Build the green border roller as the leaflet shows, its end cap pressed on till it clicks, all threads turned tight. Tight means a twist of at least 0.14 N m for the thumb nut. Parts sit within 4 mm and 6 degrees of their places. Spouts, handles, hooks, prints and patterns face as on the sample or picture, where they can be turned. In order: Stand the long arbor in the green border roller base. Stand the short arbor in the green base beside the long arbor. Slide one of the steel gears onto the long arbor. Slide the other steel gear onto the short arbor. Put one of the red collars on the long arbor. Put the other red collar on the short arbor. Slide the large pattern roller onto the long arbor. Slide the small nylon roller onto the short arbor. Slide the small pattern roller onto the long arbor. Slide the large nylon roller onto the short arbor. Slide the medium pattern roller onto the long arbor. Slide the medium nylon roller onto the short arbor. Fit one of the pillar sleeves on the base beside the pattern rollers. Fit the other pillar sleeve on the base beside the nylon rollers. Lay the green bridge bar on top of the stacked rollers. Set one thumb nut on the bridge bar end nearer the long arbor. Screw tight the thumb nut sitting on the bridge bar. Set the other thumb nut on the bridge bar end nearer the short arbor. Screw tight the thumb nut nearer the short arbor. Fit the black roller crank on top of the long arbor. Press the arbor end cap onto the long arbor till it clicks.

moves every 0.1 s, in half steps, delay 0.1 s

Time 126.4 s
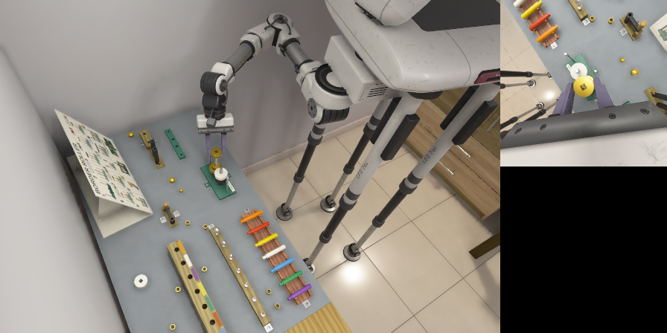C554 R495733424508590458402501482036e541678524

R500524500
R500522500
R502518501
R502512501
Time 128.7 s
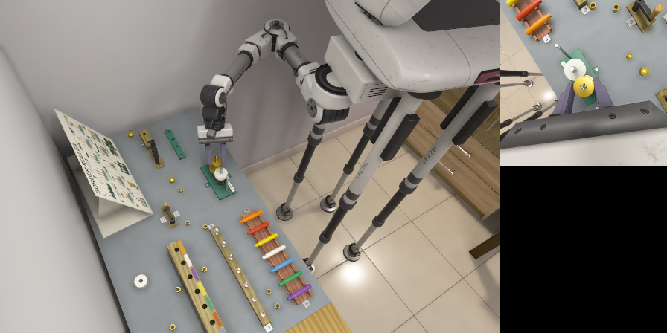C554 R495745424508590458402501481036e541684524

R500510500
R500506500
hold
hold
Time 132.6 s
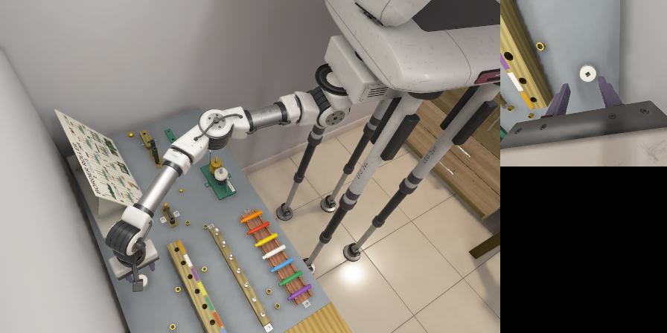C554 R449754329502600499417501444053e494684406

R497510501
R499506502499500502500
hold
hold
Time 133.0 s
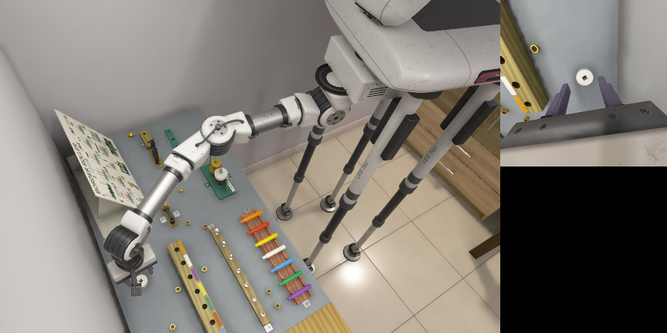C554 R448757328501600499417500444053e495686404

R500500500
hold
R500504500
R498518499
R498532499
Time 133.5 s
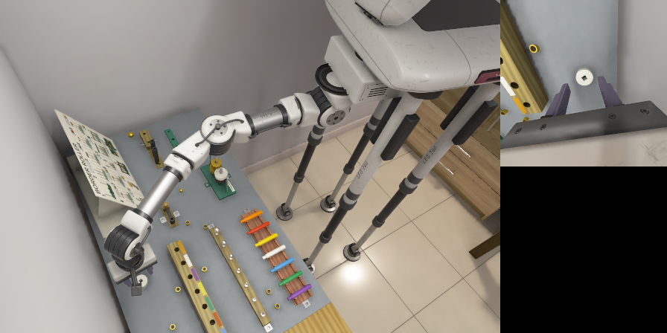C554 R448757328501600499417500444053e495686404

R498538499
R498534499
R498524499
R500516500500500500460
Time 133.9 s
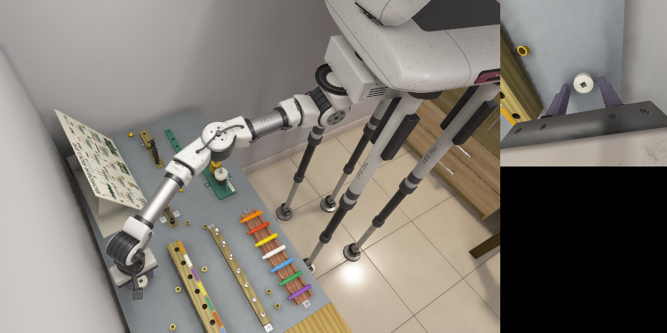C554 R447765328501600499417500444053e496690403

R500508500500500500460
R500504500500500500460
hold
hold
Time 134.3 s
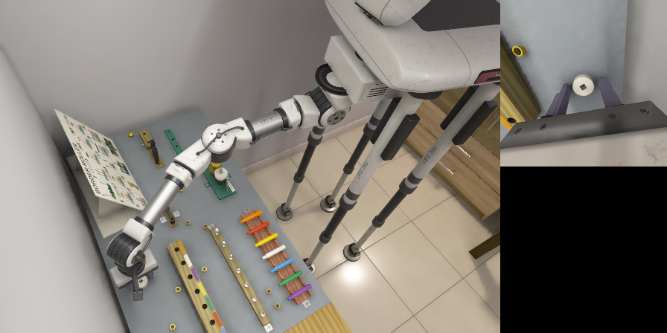C554 R447767328501600499417500444045e496691402

R501500498500500500463
hold
hold
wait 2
R501478503
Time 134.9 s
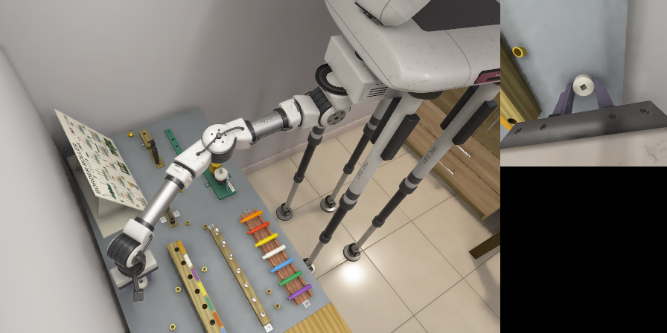C554 R447767328501600499417500444036e497691402

R505454508
R514434527500504500500
R528432550500508500500
R541446572500510500500
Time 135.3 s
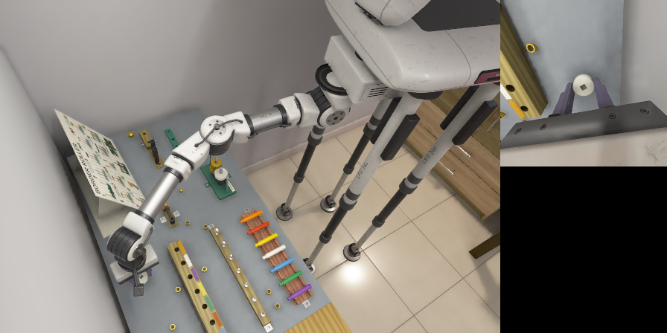C554 R449758330501600499417500444036e494686408

R551466585501510498500
R555476591501512498500
R555478594501512498500
R555478594501512498500
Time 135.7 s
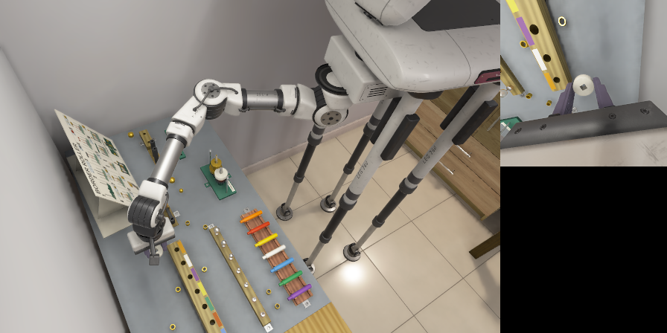C554 R459749347500600499413499451036e488675432

R554478591501512498500
R555478591501512498500
R555478591501512498500
R554478591501512498500
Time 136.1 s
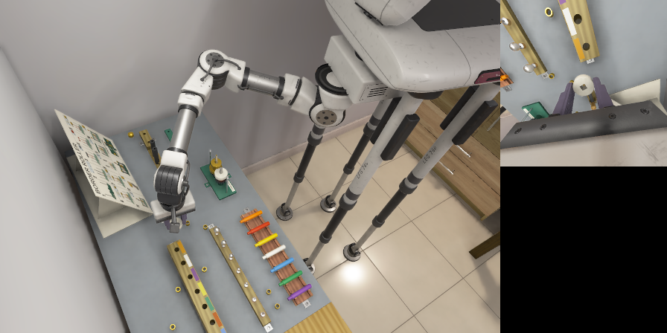C554 R471744367500600499409500459036e490668455

R554478591499512497500
R555478591501514498500
R554478591501514498500
R555478591501512498500
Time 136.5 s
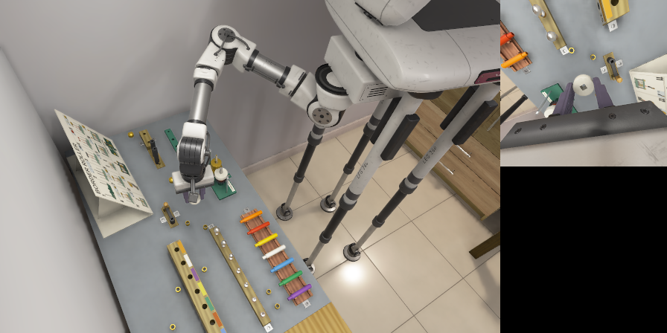C554 R484739390500600500405500469036e500659480

R554478591500512500500
R555480591500512500500
R550486587501512498500e567506587
R536504564501508498500e544538566
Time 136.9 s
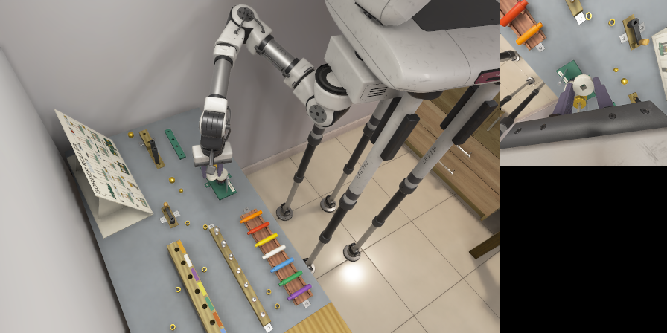C554 R494735407500600499403500477036e511655494

R522524537501504498500e521538539
R510528515501502498500
R502520504
R500512500
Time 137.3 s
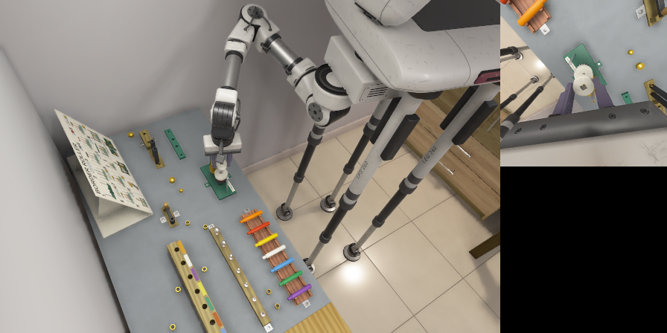C554 R500738417501600500402501481036e517661504

R500506500
hold
hold
hold
R499506502
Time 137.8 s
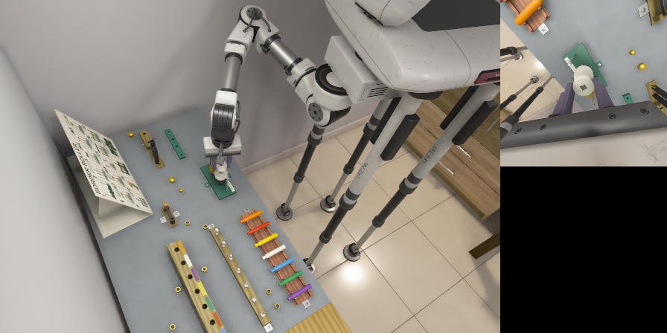C554 R500739417501600500402501481036e517662504

R501512503
R502514501
R501516498
R501522498
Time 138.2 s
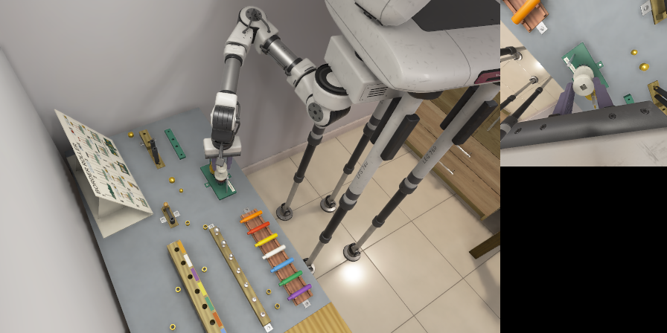C554 R500742417501600500402501481036e516663504

R500526500
R499524502
R499518502
R499510502
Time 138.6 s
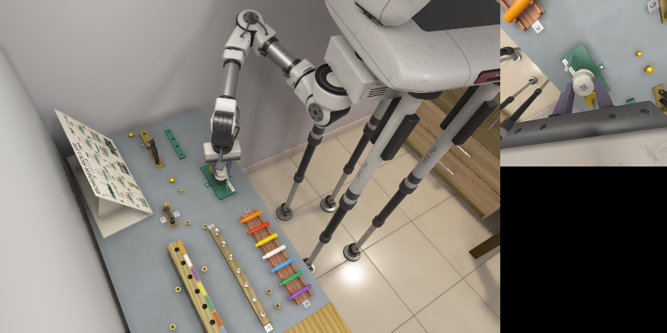C554 R500747417501600500402501481036e515666504

hold
R500500500
hold
R500500500500500500510
R500500500500500500506
hold
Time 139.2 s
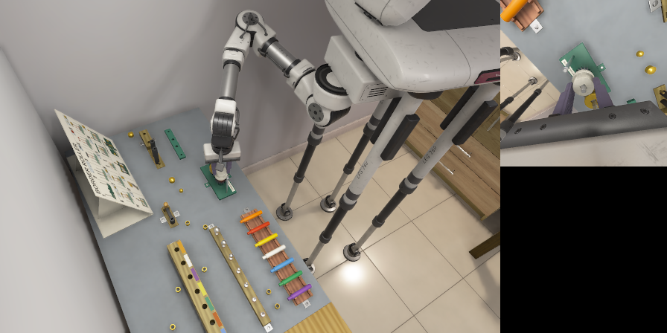C554 R500748417501600500402501481036e515666504

hold
hold
hold
R500476500
R499450502
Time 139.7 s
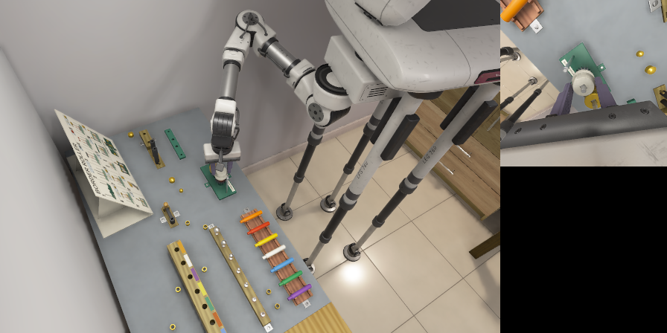C554 R500748417501600500402501481042e515666504

R486428508
R467420515500502500491
R438446528500506500500
R413480536500508500500
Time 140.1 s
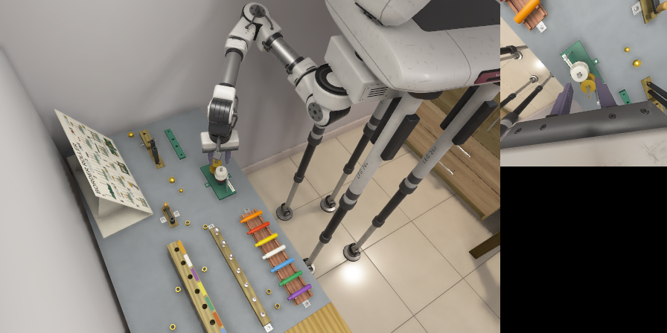C554 R497734419501600500402500481042e519660505

R400502542500508500500
R399510544500508500500
R400510545502508501500
R399512547502508501500
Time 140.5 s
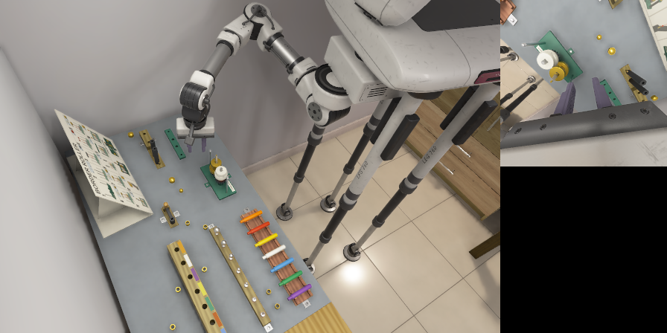C554 R476732427501600499401501487033e519662506

R399512544500510500500
R399512544499510502500
R400512545501508503500
R407514542502508501500
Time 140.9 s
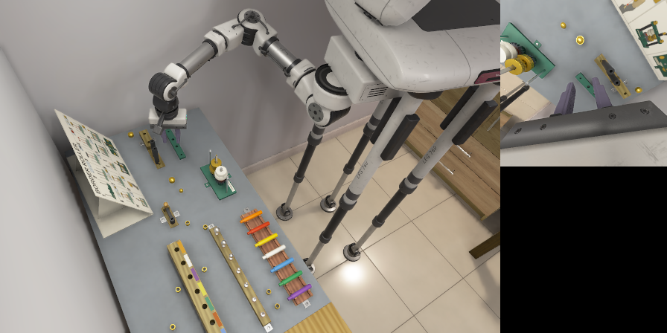C554 R454734437501600499400501494033e515666504

R429524529
R454534519502504501500
R479530508501502503500
R493520500
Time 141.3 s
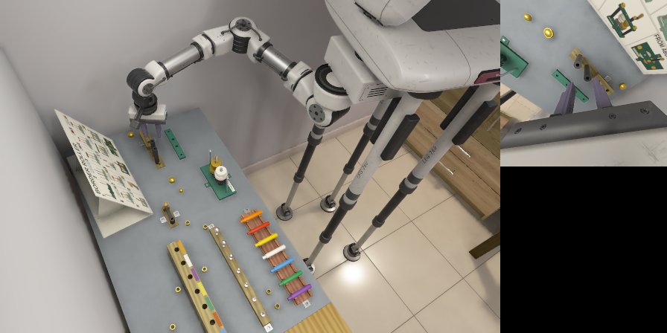C554 R439739444502600499400502499033e510670499

R499512502
R500506500
hold
hold
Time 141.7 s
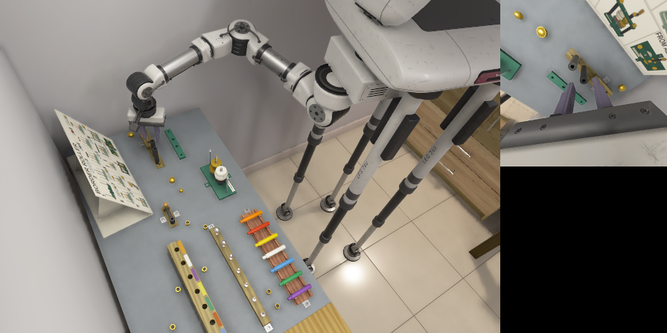C554 R438742444501600499400501499033e509672499

R500502500
hold
R500500500
hold
R500508500
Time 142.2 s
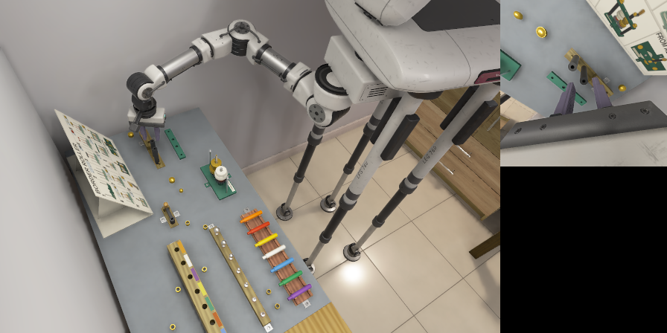C554 R438742444501600499400501499033e509672499

R499526502
R499538502
R500542500
R500534500
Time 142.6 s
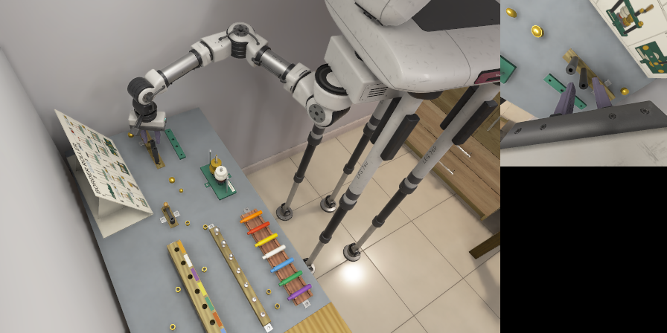C554 R438748444501600499400501499033e509674499

R500522500
R499512502500500500467
R500508500
R500504500
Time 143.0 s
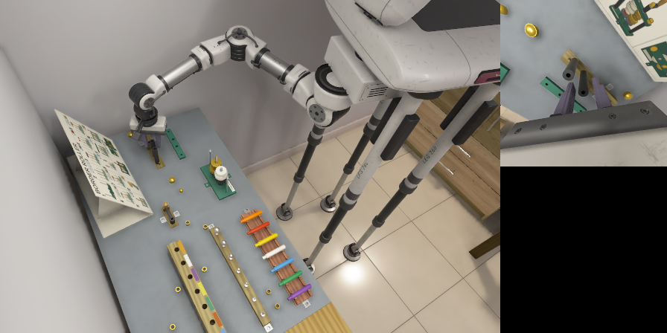C554 R438753444501600499400501499033e508677499

R500502500
hold
hold
hold
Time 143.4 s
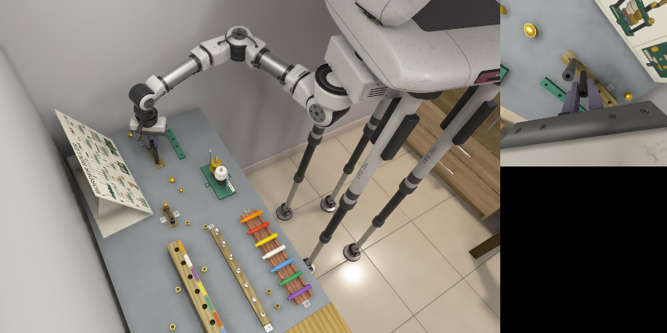C554 R438753444501600499400501499015e508678499

hold
R500480500
R505458499
R535446496
R567446489
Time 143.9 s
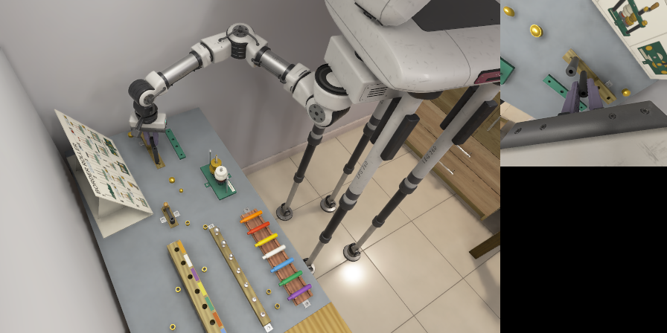C554 R439747444500600499400500499015e509675499

R584448485
R589448484
R591448485
R591448485
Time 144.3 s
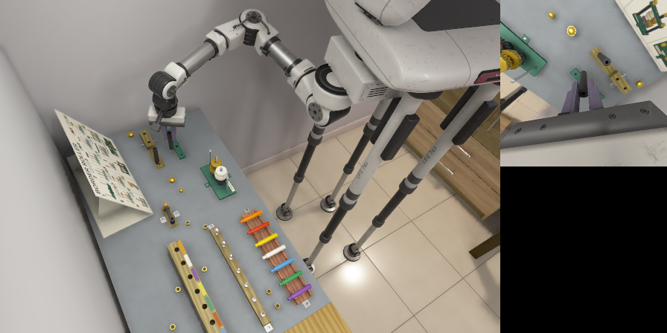C554 R457736441500600500400500499015e517666506

R591448485e544470527
R591448485
R588448486
R584452485
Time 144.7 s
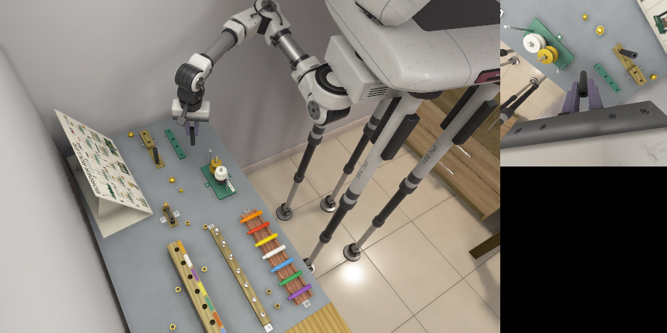C554 R477725438500600500400500499015e527659512

R568468488
R547486491
R524500496
R507508497
